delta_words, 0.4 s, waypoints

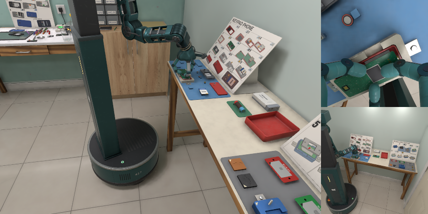R 142 466 939, 1 100 0, -77 0 -64, 28, tips 0 -23 136, 17 10 136, -21 12 137. Base. Camera 482, 1 59 81, 100 -2 0

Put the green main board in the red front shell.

R right 2 down 1 near 3 tipleft 1 close 14t500504498i495497497m507496497 B500500500
